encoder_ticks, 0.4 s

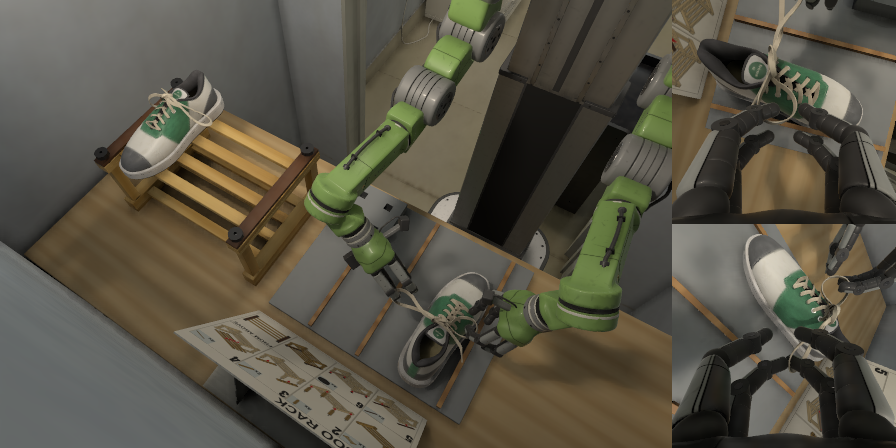R joints 5 -11 73 37 82 -122 -11, 523 -72 116, 1 64 -77, 58 62 53, 23, tips 18 -20 147, 18 19 147, -18 8 146, -18 -2 141. L joints 0 -22 85 40 65 -118 56, 516 94 117, 10 -42 -90, -97 -22 0, 20, tips 19 23 147, 18 -13 146, -18 -19 146, -18 20 146. Torso joints 749. Base. Camera 880 50 1024, -39 -30 -87, -55 84 -4
2101,1919,2877,2464,2986,662,1925,23,18,-20,147,18,19,147,-18,8,146,-18,-2,141,2051,1798,3012,2500,2783,708,2687,20,19,23,147,18,-13,146,-18,-19,146,-18,20,146,749,0,0,2048

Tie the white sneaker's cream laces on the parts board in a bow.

2101,1918,2878,2464,2986,662,1926,23,18,-19,147,18,20,147,-18,-3,140,-18,2,139,2041,1754,3016,2536,2755,756,2711,20,19,23,147,18,-13,146,-18,-19,146,-18,20,146,749,0,0,2048
